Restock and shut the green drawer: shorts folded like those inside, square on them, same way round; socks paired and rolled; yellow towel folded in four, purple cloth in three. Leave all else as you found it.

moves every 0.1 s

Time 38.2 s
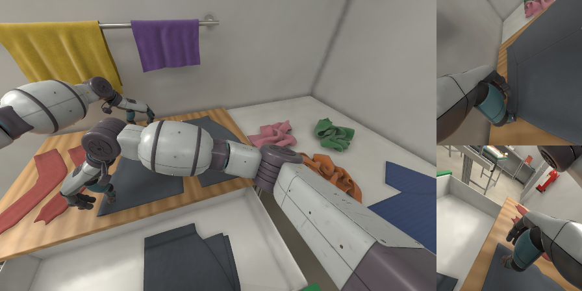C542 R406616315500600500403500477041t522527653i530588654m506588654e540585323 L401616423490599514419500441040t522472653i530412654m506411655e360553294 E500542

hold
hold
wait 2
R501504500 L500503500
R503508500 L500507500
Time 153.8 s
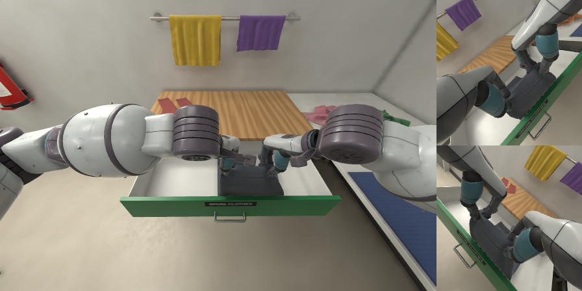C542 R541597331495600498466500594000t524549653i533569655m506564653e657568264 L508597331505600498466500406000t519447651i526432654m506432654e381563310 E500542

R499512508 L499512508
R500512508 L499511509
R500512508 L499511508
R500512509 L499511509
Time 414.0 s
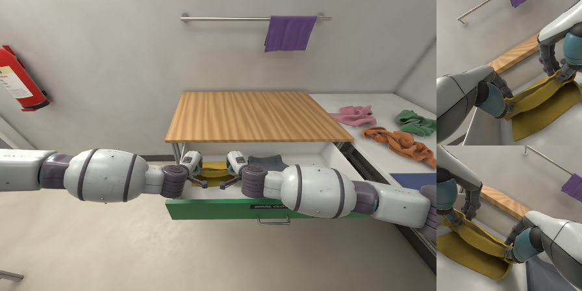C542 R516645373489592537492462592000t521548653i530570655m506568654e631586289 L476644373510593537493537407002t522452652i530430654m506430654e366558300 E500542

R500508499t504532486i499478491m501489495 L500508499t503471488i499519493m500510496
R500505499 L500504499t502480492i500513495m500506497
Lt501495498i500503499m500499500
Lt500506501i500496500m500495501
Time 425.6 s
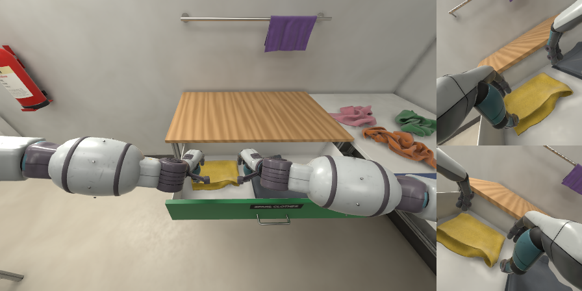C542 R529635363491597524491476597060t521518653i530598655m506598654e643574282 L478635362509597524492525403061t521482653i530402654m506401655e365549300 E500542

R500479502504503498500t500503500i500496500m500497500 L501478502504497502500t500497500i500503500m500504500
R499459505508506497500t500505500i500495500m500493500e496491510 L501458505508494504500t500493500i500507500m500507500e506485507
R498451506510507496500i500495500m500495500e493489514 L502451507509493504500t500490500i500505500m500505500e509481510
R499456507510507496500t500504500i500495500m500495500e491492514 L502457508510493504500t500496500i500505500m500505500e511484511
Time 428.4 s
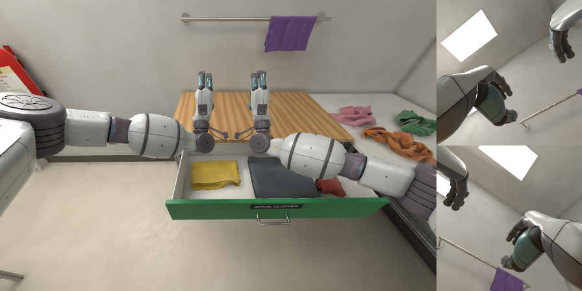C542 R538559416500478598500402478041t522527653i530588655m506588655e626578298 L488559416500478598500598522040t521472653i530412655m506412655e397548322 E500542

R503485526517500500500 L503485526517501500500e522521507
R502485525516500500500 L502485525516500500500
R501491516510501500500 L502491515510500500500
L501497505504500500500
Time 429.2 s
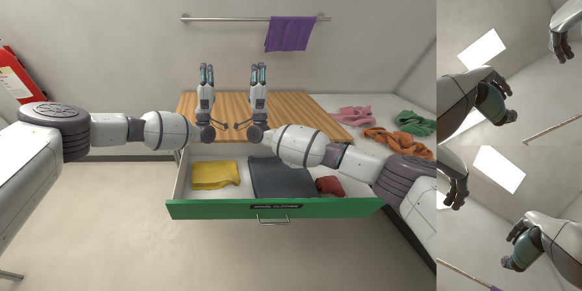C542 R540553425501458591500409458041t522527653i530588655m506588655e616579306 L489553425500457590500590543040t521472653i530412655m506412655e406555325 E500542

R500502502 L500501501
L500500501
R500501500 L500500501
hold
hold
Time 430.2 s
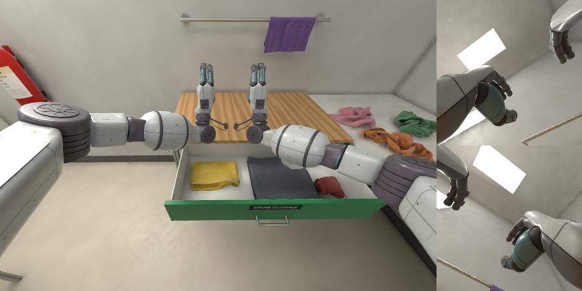C542 R540553425501458591499409458041t522527653i530588655m506588655e616579307 L489552426500457590500590543040t521472653i530412655m506412655e407555325 E500542

B512486500
B514483500
B517480500
B520477500
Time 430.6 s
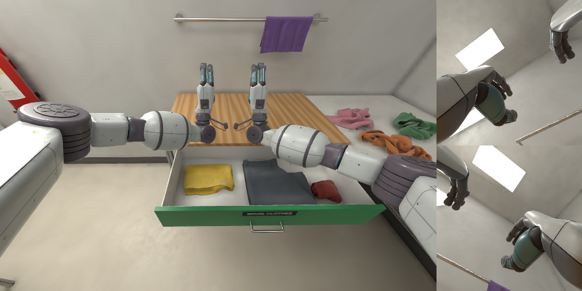C542 R540553425501458591500409458041t522527653i530588655m506588655e615579306 L489553426500457590500590543040t521472653i530412655m506412655e406555324 E500542

B522473501
B524471501
L501501501 B526469500
B528467500
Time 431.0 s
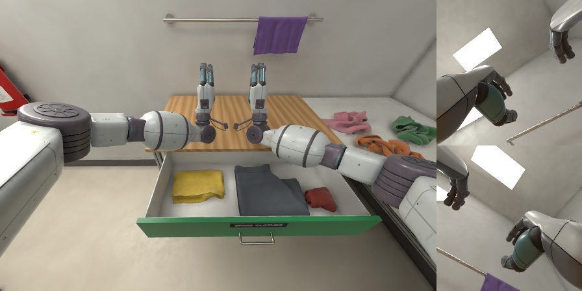C542 R540553425501458591500409458041t522527653i530588655m506588655e614579305 L489553426500457591500591543040t521472653i530412655m506412655e405555323 E500542

B529465500
B531463501
B532462501
B533461500
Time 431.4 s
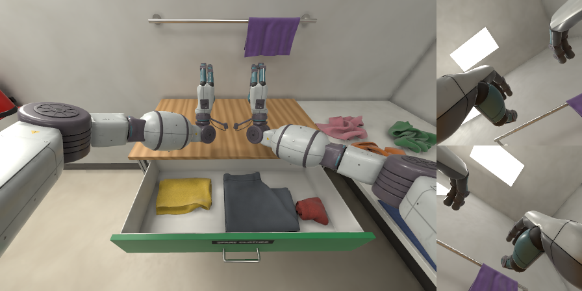C542 R540553425501458591500409458041t522527653i530588655m506588655e613579305 L489553426500458591500591542040t521472653i530412655m506412655e404555323 E500542

B533460500
B533460500
B533461501
B533461500
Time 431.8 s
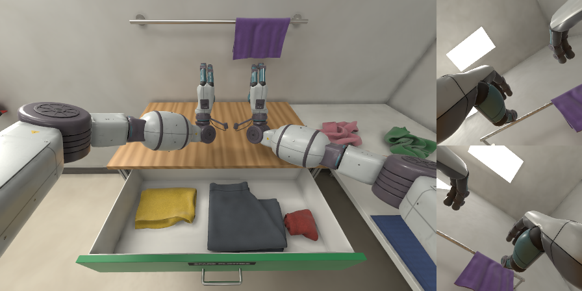C542 R540553425501458591500409458041t522527653i530588655m506588655e613579305 L489553426500458591500591542040t521472653i530412655m506412655e404555323 E500542

B532462500
B531463500
B530464501
B528466501
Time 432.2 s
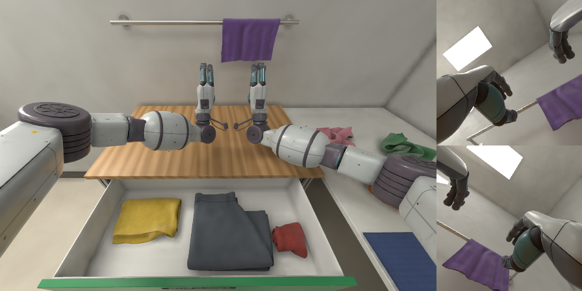C542 R540553425501458591500409458041t522527653i530588655m506588655e614579305 L489553426500458591500591542040t521472653i530412655m506412655e405555323 E500542

B526468501
B525471500
B523473500
B520476500
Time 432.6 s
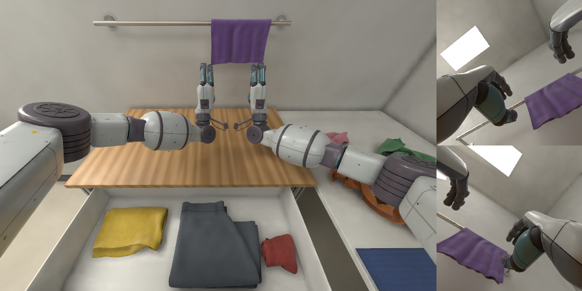C542 R540553425501458591500409458041t522527653i530588655m506588655e614579305 L489553426500458591500591542040t521472653i530412655m506412655e405555324 E500542

B517479500
B515482500
B512486500
B509489500
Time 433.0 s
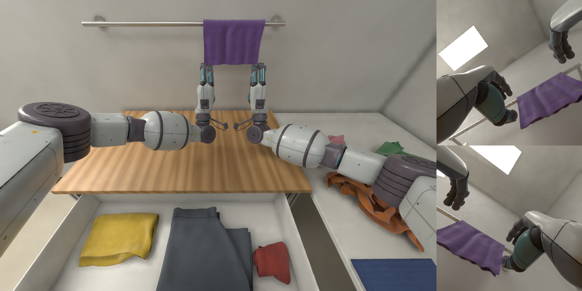C542 R540553425501458591500409458041t522527653i530588655m506588655e615579306 L489553426500458591500591542040t521472653i530412655m506412655e406555324 E500542

B506493500
B503496500
hold
hold
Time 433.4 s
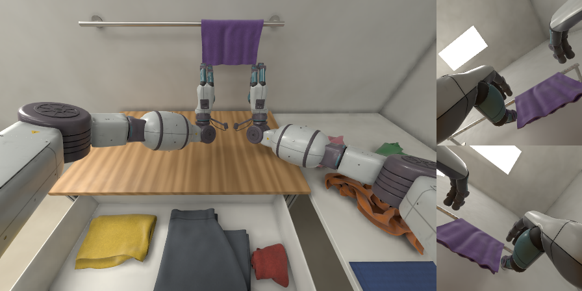C542 R540553425501458591500409458041t522527653i530588655m506588655e616579306 L489553426500457590500590543040t521472653i530412655m506412655e407555325 E500542

hold
hold
hold
E499497
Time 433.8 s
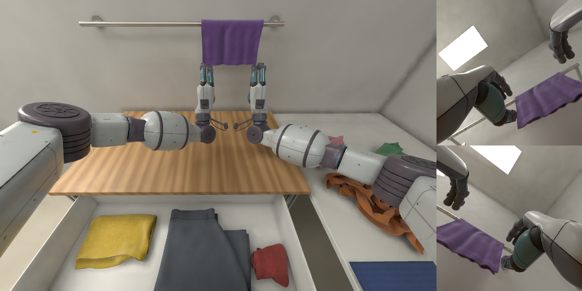C542 R540553425501458591500409458041t522527653i530588655m506588655e616579306 L489553426500458591500591542040t521472653i530412655m506412655e407555325 E500542

E497480
E493453
E489429
E489425
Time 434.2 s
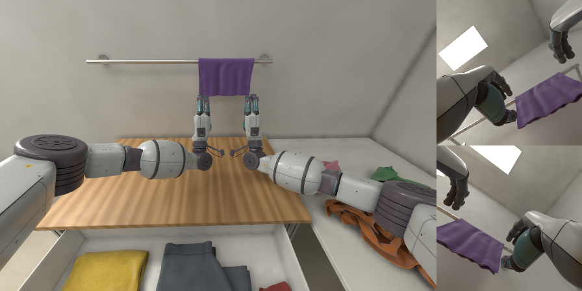C530 R534557425498458591501409458041t522527653i530588655m506588655e613583308 L483557423498457590499591543040t521472653i530412655m506412655e404559320 E498531

E491444
hold
hold
hold
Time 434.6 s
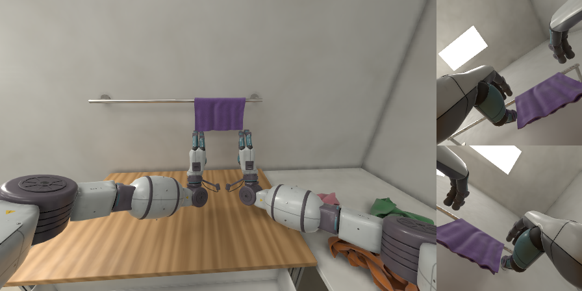C522 R529560424496458591502409458041t522527653i530588655m506588655e611586310 L479560422495457590498591542040t521472653i530412655m506412655e402562317 E497522

hold
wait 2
R500498509502500500500t500499500i500501500m500501500 L499499508502500500500
R499495518504500500500t500496500i500505500m500505500 L498497516504500500500t500503500i500497500m500496500
R498495523504500500500 L497498521504500501500t500505500i500495500m500495500
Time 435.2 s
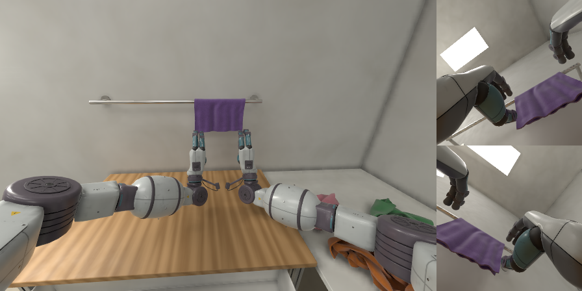C522 R529559428496455589502411455043t522526653i530590655m506590655e608586312 L479559425496455589498589545041t521472653i530411655m506411655e404563319 E497522

R499497523504500501500 L497499520504500501500
R499496521505499501500t500498500 L498498518504500500500
R499496519504499500500 L498497518504499500500e521504506
R499497519502500500500 L499498518e520502506
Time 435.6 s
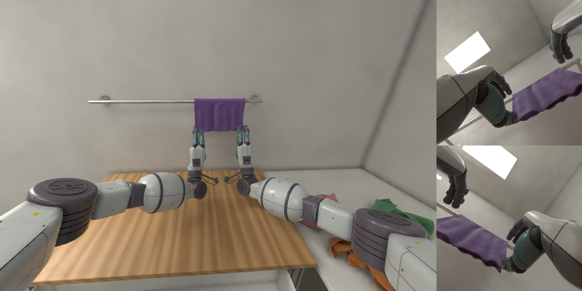C522 R529557436495449586503414449050t522523653i530593655m506593655e598585317 L478558432496450586497587550049t521477653i530407655m506407655e412566320 E497522

R499499519 L499498518
R499500518 L499500518
R499499517 L499499517
R499498515 L500500515500500500500
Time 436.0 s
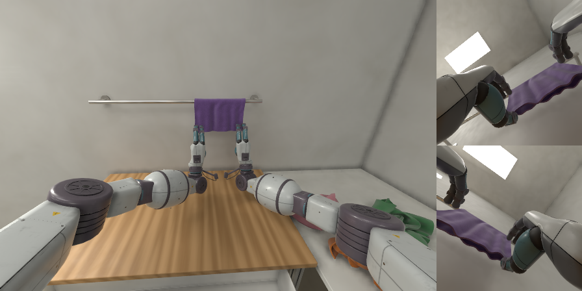C522 R528557445495448585503415448050t521523653i530593655m506593655e590585320 L477558441496449586497586551050t521477653i530407655m506407655e420567322 E497522

R499498513 L500499512
R500497510 L499498509
R499496507 L499495507
R499495505 L500494505
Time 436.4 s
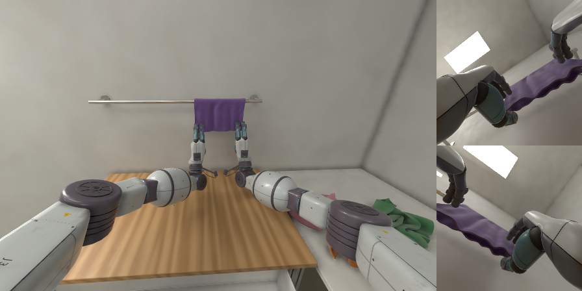C522 R528556449495448585503414448050t521523653i530593655m506593655e585584322 L477557446496448585497586552050t521477653i530407655m506407655e424569323 E497522

R500495503 L501494503
R501495501 L500494502
R501495500 L500494501
R500494500 L499495500
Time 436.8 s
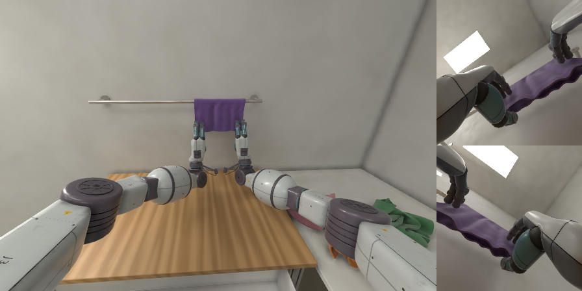C522 R528553450495448586503414449050t521523653i530593655m506593655e585583322 L477554447496448586497586552050t521477653i530407655m506407655e424567323 E497522

R500494500 L500495499
R500495499 L500495499
R500495499 L500495499
R500494498e505494501 L500495498
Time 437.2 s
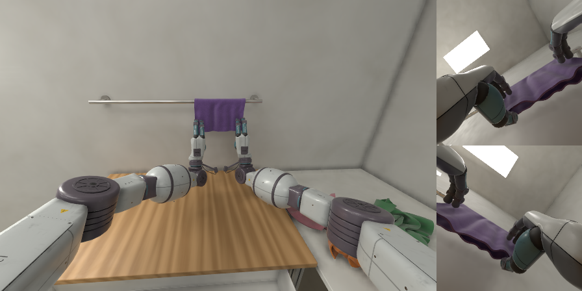C522 R528551450495449586503414449050t521523653i530593655m506593655e586582322 L477552446495449586497586551050t521477653i530407655m506407655e423566323 E497522

R500494496 L501494496e494492500
R500494493 L500494493e492491500
R500495491 L500494492
R501496491 L500496491
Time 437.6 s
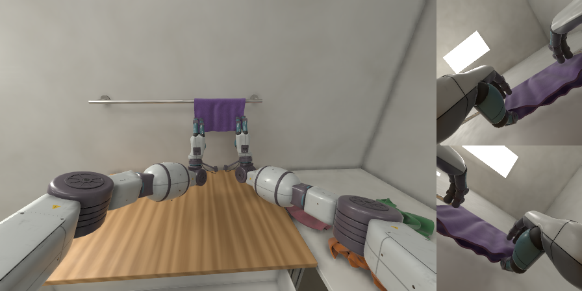C522 R528548447496449586503414449050t521523653i530593655m506593655e590580322 L477549444495449586497586551050t521477653i530407655m506407655e419563323 E497522

R500498492 L501497492
R501498492 L500497492
R501498491 L500498492
R501498491 L500498491
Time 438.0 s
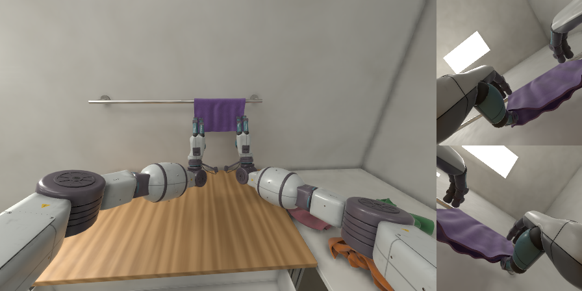C522 R529548444496449586503414449050t521523653i530593655m506593655e594580320 L477548440495449586497586551050t521477653i530407655m506407655e415561322 E497522

R500498491 L501499491
R501499494 L500499494
R500500498
hold
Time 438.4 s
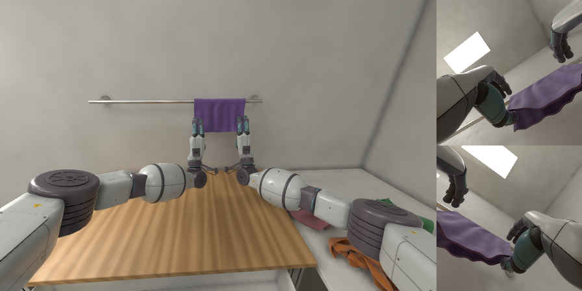C522 R529547441496449586503414449050t521523653i530593655m506593655e597580319 L477548438495449586497586551050t521477653i530407655m506407655e413561322 E497522

hold
hold
hold
R500499499 L501500499
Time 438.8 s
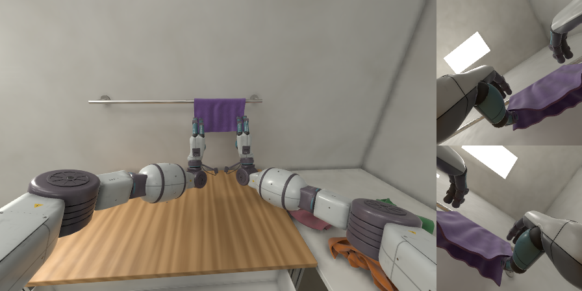C522 R528547441495449586503414449050t521523653i530593655m506593655e597580319 L477548438496448586497586551050t521477653i530407655m506407655e413561322 E497522

R500499499 L501499498
L500499499
hold
hold
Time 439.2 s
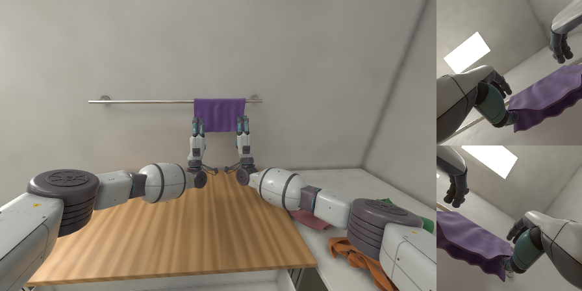C522 R528547441495449586503414449050t521523653i530593655m506593655e597580319 L477548437496448586497586551050t521477653i530407655m506407655e413561321 E497522

R500500500
hold
hold
hold
